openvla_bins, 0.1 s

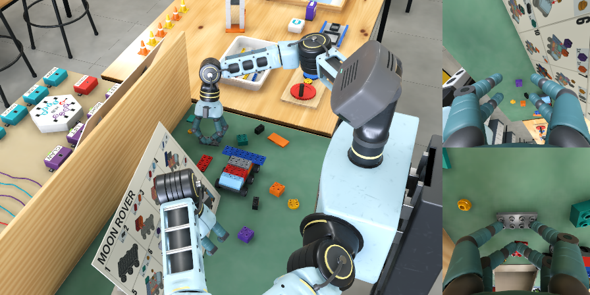R -41 -26 1507, -5 90 43, 98 13 -18, 42, tips 18 -28 131, 19 30 132, -19 5 125, -19 -6 125. L -36 195 1051, 20 54 82, -75 -46 48, 43, tips 19 30 131, 19 -29 131, -19 -30 131, -19 30 131. Base. Camera 1973, -3 -71 -71

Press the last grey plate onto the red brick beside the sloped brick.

128 122 122 128 128 128 63 128 128 128 128 128 128 128 128 128 128 128 128 128 128 128 128 128 128 99 128 128 128 128 128 128 128 128 128 128 128 128 128 128 128
